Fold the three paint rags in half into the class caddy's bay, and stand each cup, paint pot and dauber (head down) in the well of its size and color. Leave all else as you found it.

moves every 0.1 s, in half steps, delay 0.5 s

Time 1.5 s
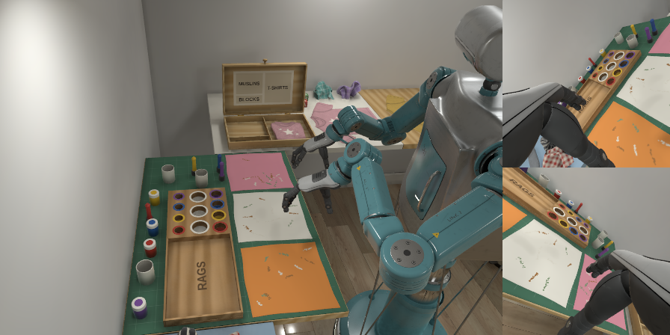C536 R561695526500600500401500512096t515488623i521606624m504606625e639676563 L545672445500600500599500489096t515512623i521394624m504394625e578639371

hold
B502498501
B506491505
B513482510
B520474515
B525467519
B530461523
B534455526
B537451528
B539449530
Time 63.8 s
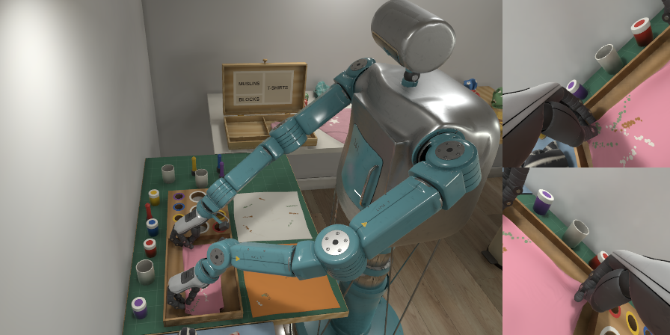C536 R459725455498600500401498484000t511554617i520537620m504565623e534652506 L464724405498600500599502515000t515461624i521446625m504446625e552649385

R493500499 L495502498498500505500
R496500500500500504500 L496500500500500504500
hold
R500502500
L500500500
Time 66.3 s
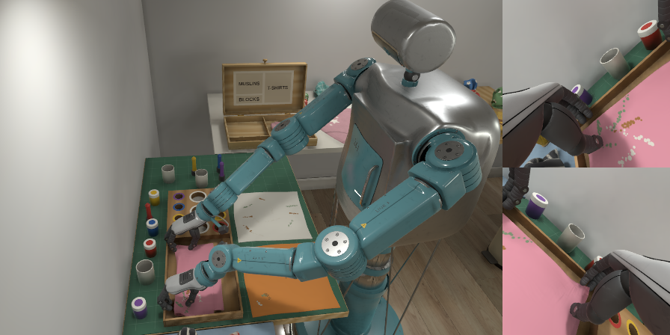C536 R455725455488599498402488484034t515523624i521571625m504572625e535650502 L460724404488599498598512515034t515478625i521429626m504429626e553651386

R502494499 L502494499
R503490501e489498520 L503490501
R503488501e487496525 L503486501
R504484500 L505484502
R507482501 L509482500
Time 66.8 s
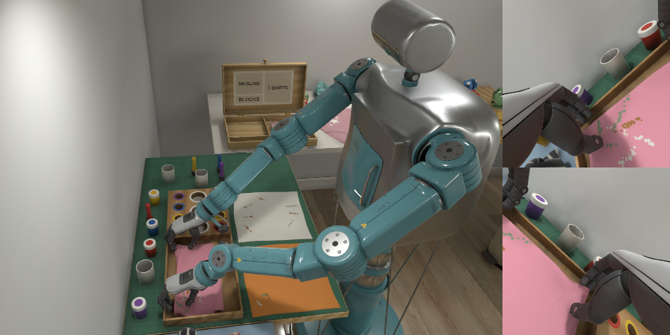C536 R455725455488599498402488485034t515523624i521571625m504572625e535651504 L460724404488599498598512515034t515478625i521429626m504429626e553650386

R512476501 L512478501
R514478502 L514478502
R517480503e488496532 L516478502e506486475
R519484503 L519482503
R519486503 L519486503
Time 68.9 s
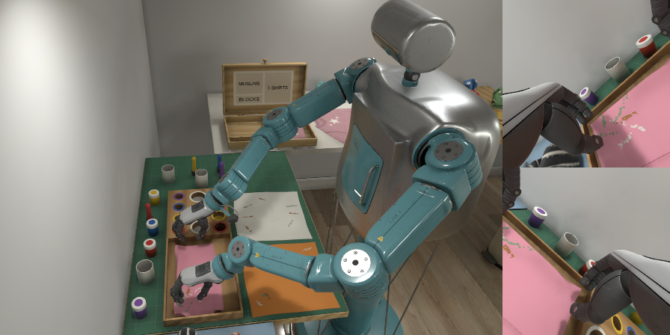C536 R461715455488599498402488484034t515523624i521571625m504572625e529651520 L468717405479598497597521515034t515478625i521429626m504429626e560650374

L502514499
L502510499
hold
hold
hold
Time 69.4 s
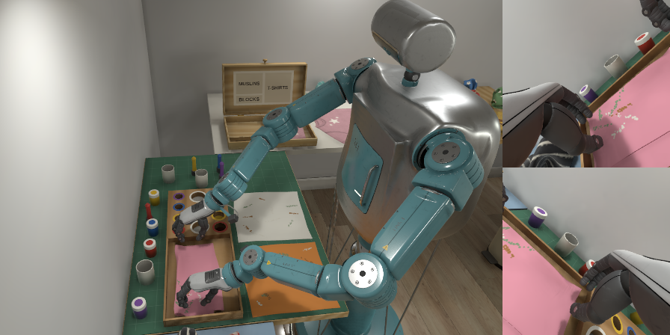C536 R461715455488599498402488484034t515523624i521571625m504572625e529651520 L470722404470595495594531515034t515478625i521429626m504429626e565656373

L500502500
L500504500
hold
L500502500
hold
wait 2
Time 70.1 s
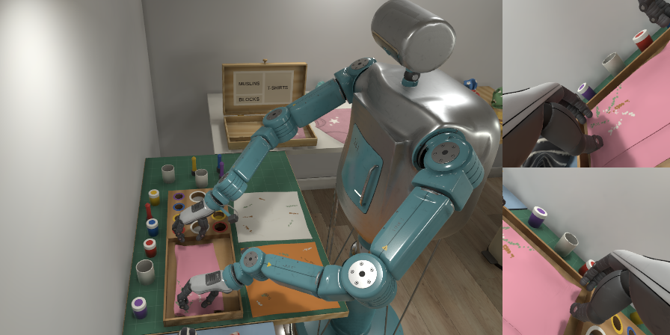C536 R461715455488599498402488484034t515523624i521571625m504572625e529651520 L471724404470595495594531515034t515478625i521429626m504429626e566657374

L500502500
hold
L503500501
L503500503
L506502504
L506502504
L508502503
L509502505
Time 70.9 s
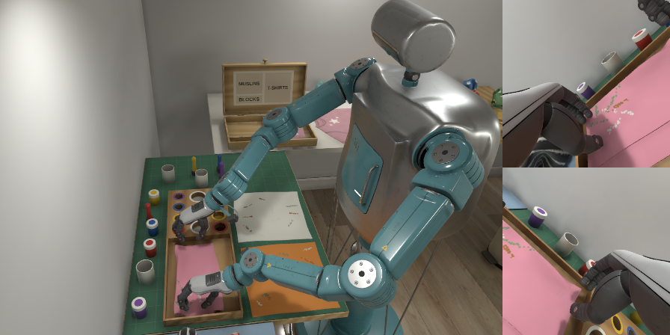C536 R461715455488599498402488484034t515523624i521571625m504572625e529651520 L471725404470595495594531515034t515478625i521429626m504429626e566657375

L508504503
L505504502
Lt500502500
hold
Lt500504500
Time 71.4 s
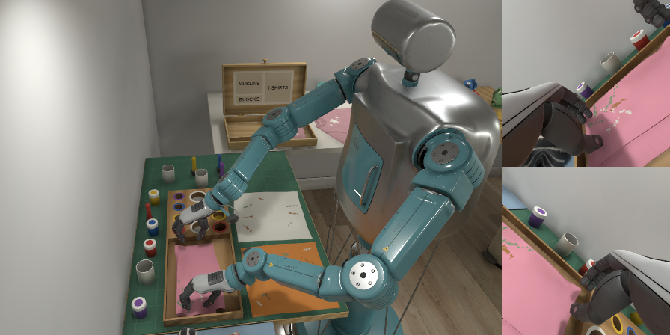C536 R461715455488599498402488484034t515523624i521571625m504572625e529651520 L472725405470595495594531515033t515477625i521429626m504429626e567658374

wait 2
L500498500t500504501
L500492500
L500486500498502501500t500504501
L500484500496504502500t500501500
L501488497t500499500
Lt500498500
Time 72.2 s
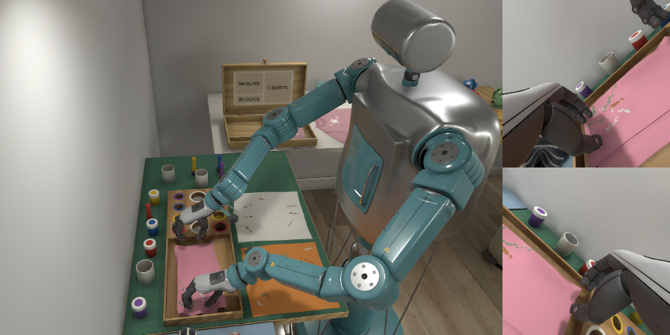C536 R461715455488599498402488484034t515523624i521571625m504572625e529651520 L473725405470595495594531515032t515476624i521429626m504429626e567658374

hold
hold
L501498497492504501500t500504500i500495500m500494500
L503494497486508502500t500507500i500492500m500491500
L504492494485510500500
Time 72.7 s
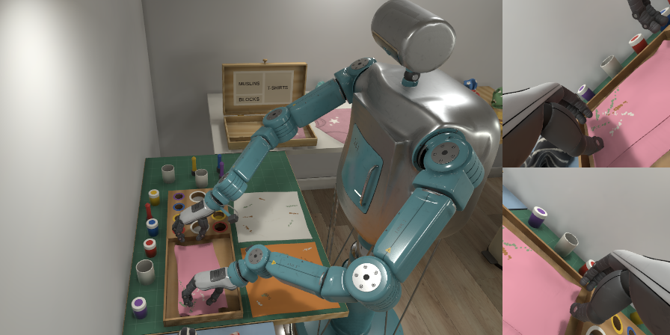C536 R461715455488599498402488484034t515523624i521571625m504572625e529651520 L474722405469595494594531512036t515480625i521429626m504429626e568657372

L504494494485512500500
L504496494486512502500
L506498493486510502500
L506504493485510500500
L505508496487510501500
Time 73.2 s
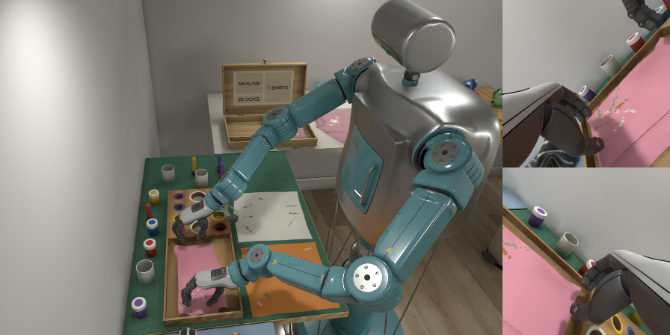C536 R461715455488599498402488484034t515523624i521571625m504572625e529651520 L474721404468594489594533507044t515482625i521423626m504423626e568657372

L501512497492506501500
L502514499
L500512500
L500508500
hold
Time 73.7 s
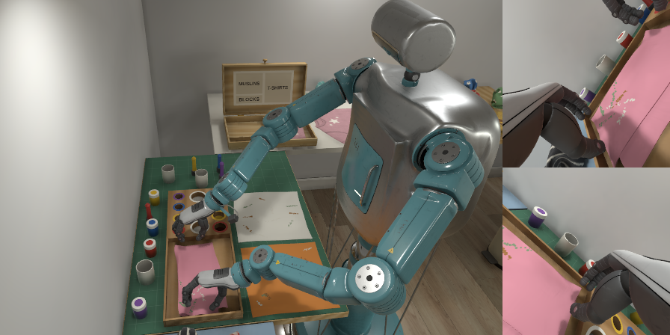C536 R461715455488599498402488484034t515523624i521571625m504572625e529651520 L475721402466592480594534493049t515485625i521421626m504420626e568655370

hold
hold
L500502500
L503504501
L503506503
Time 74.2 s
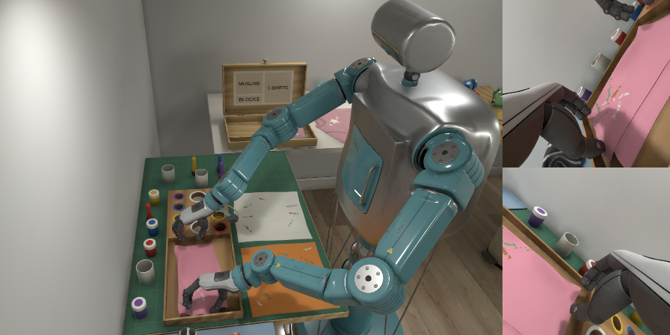C536 R461715455488599498402488484034t515523624i521571625m504572625e529651520 L475724402465591478594534491049t515485625i521421626m504420626e569657371

L503506501
L503506501t501501500
Lt501502500
L502504499
L502502499t502503500
Lt502504500
L504502500
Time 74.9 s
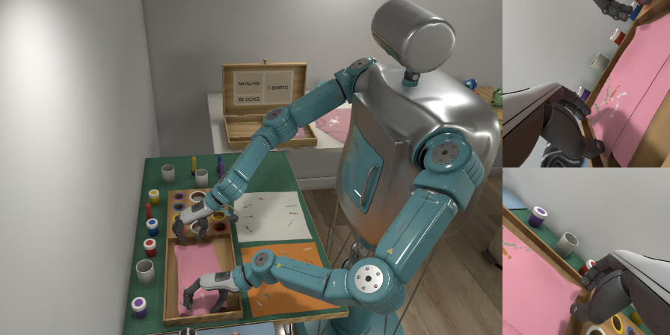C536 R461715455488599498402488484034t515523624i521571625m504572625e529651520 L476724402465591478594534491048t514484625i521421626m504420626e569657371

L507502501t502504500
L508502503
L510502502t502504500
L512502501
L513502501
L512502501
L512502501
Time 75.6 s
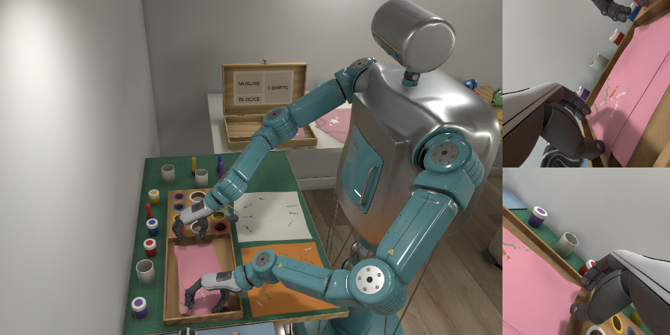C536 R461715455488599498402488484034t515523624i521571625m504572625e529651520 L477724402465591478594534490049t515485624i521421626m504420626e569657371

L512502501
L512502501
L512502501t500502501
L509502500
L507502501
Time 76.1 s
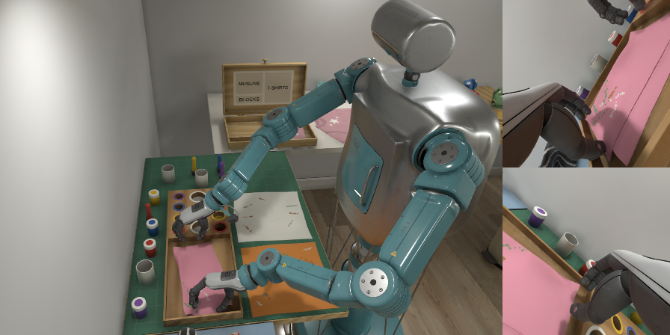C536 R461715455488599498402488484034t515523624i521571625m504572625e529651520 L479724403465591478594534491050t516486624i521421626m504420626e571657369

L504502500t500503500
hold
hold
L502502499
L504502498
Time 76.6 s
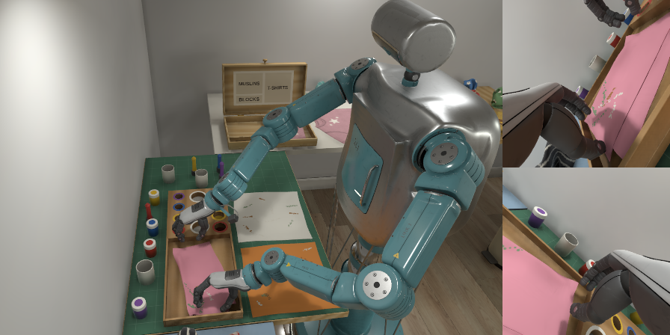C536 R461715455488599498402488484034t515523624i521571625m504572625e529651520 L482724404465591478594534490050t515486625i521421626m504420626e573658368

L504502500
L504502500
L507502501
L510502502
L510502502t501502500
L509502500
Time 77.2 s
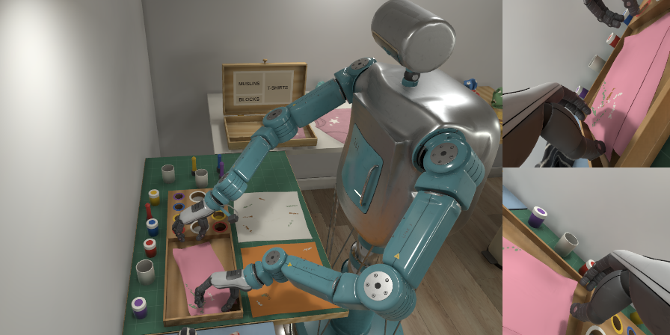C536 R461715455488599498402488484034t515523624i521571625m504572625e529651520 L483724404465591478594534490050t515486624i521421626m504420626e573658368

L510502502
L510500502
L510500502
L509502500
L507502501
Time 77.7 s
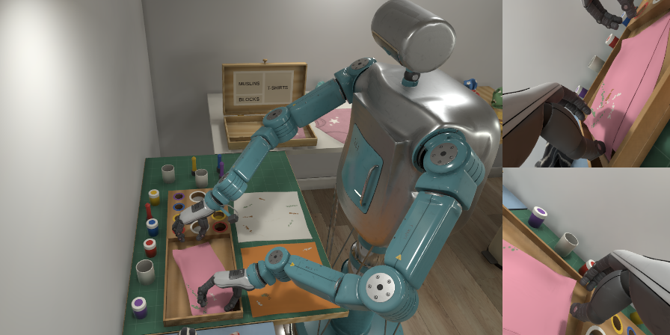C536 R461715455488599498402488484034t515523624i521571625m504572625e529651520 L485724404465591478594534491050t515486624i521421626m504420626e574658367

hold
L503502501
hold
hold
Lt500501500
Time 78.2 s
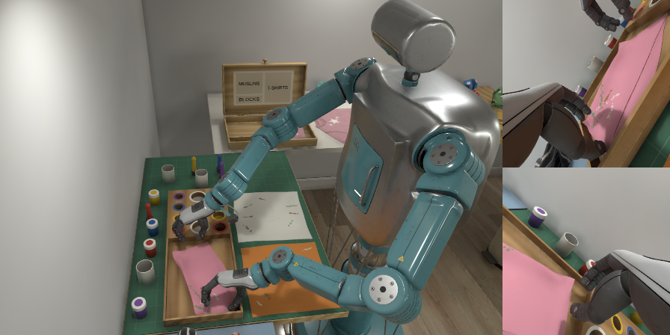C536 R461715455488599498402488484034t515523624i521571625m504572625e529651520 L487724405465591478594534491050t515486624i521421626m504420626e576658367

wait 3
L497500499
L493500499
L491500500
L488502499t501501500
L487502499
L484500498
L483500497
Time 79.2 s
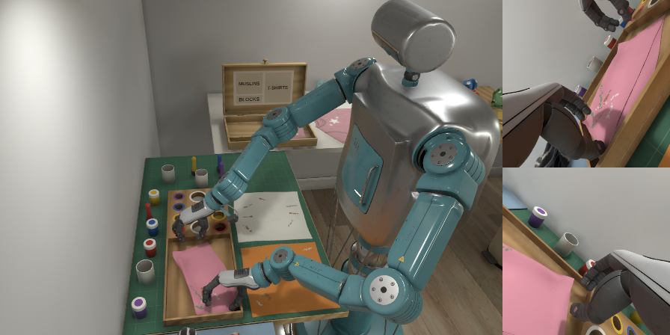C536 R461715455488599498402488484034t515523624i521571625m504572625e529651520 L488724405465591478594534491050t515486624i521421626m504420626e576659366

L482502499
L484502498t501499501
L484500498
L483502497
L482502499t500499500
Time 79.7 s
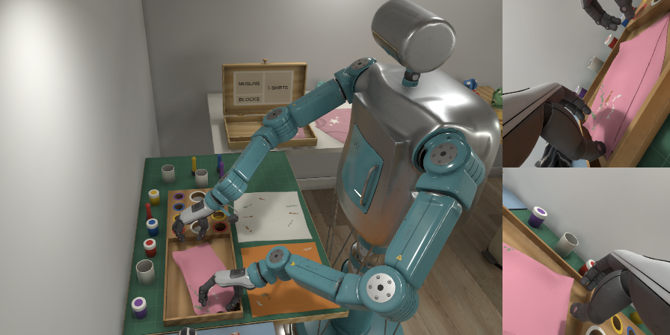C536 R461715455488599498402488484034t515523624i521571625m504572625e529651520 L485724405465591478594533491051t515487624i521421626m504420626e574658368

L482502499
L482500499
L484500498
L487500499
L489500500t501500499
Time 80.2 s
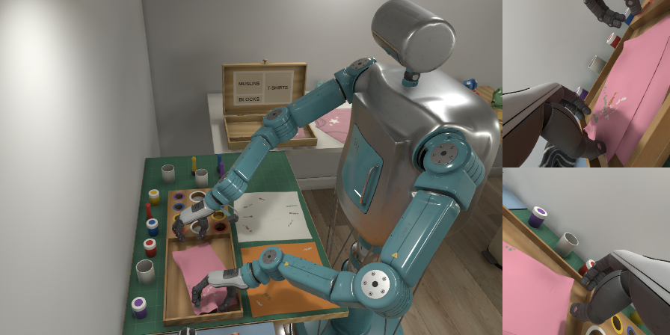C536 R461715455488599498402488484034t515523624i521571625m504572625e529651520 L480724404465591478594534491050t515486625i521421626m504420626e572658370

L491502500
L493502499
L495500498
Lt500501500
hold
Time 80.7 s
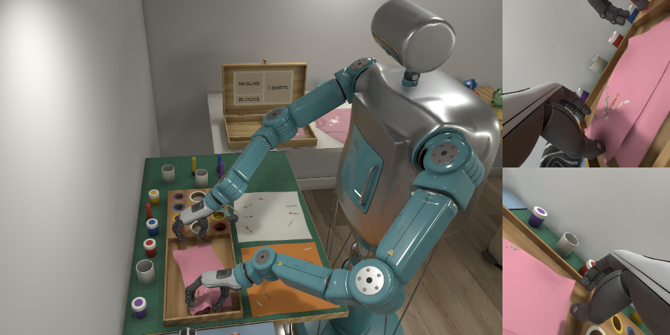C536 R461715455488599498402488484034t515523624i521571625m504572625e529651520 L476724404465591478594534491050t515485625i521421626m504420626e569658372

hold
hold
L503502501
L505502502
L510502502t499501501
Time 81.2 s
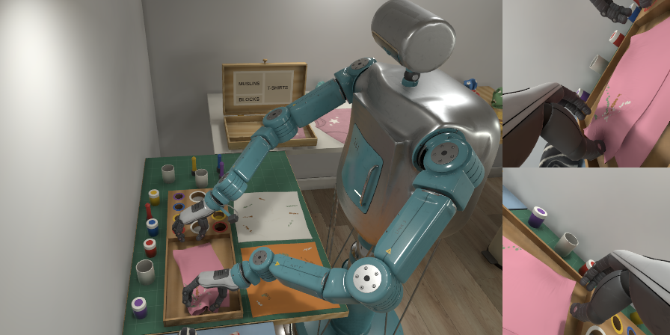C536 R461715455488599498402488484034t515523624i521571625m504572625e529651520 L475724404465591478594534491050t516486624i521421626m504420626e569658373

L511502504
L513502505t500501501
L513502505
L515502504
L513502505
L513502505t501503500
L511502506
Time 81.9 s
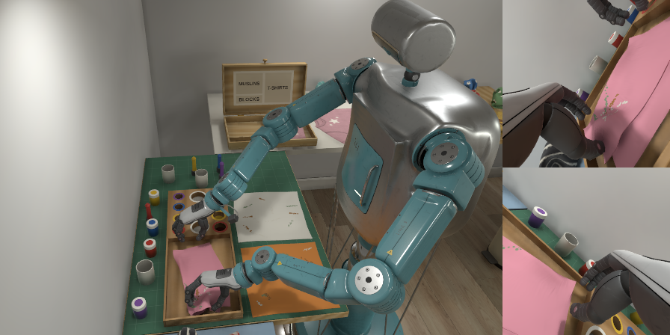C536 R461715455488599498402488484034t515523624i521571625m504572625e529651520 L476724405465591478594534491049t514485625i521421626m504420626e569659372

L511502504t502503500
L507502501t502503500
L505502502
hold
L503502501t502503500
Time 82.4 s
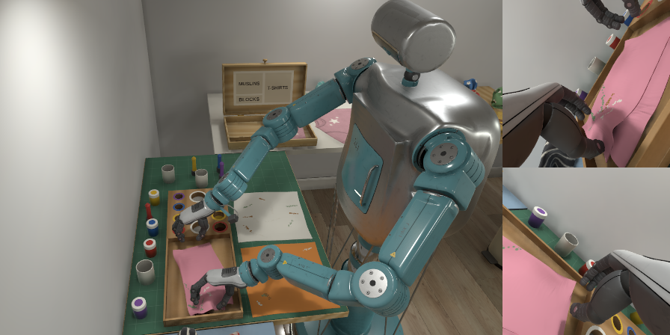C536 R461715455488599498402488484034t515523624i521571625m504572625e529651520 L480724406465591478594534491049t514485625i521421626m504420626e571659371

hold
Lt502503500
hold
hold
R503504501498500505500
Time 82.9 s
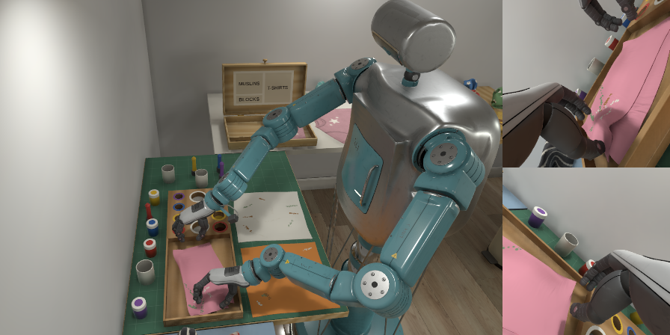C536 R461715455488599498402488484034t515523624i521571625m504572625e529651520 L481724407465591478594534490050t515485624i521421626m504420626e572660370

R506510499499500512500
R513516499497500519500
R515520495496500521500
R512524497496500519500
R508526499498500514500
R504524500500500509500
R502520499
